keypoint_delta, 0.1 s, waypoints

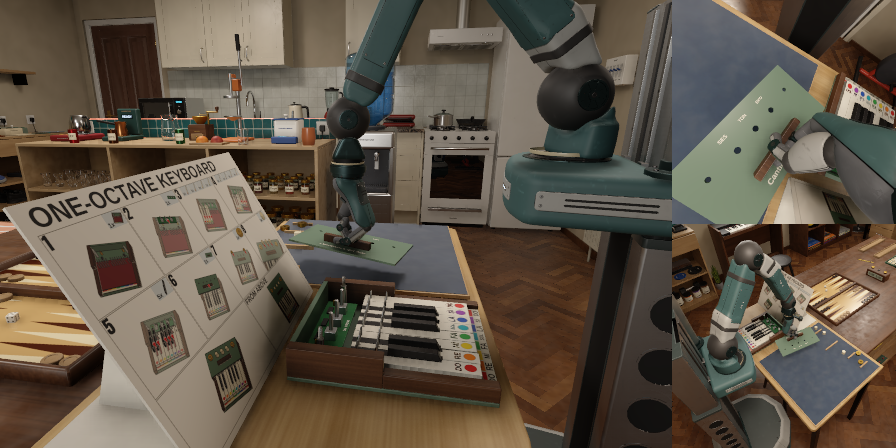R -2 253 756, -53 80 30, 69 61 -39, 0, tips 44 64 105, 20 47 120, 6 40 64. Base. Camera 341, 0 28 96, 100 1 0

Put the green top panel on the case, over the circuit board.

R506480461531500539525500532t488498504i500500500m500500501 B501500500
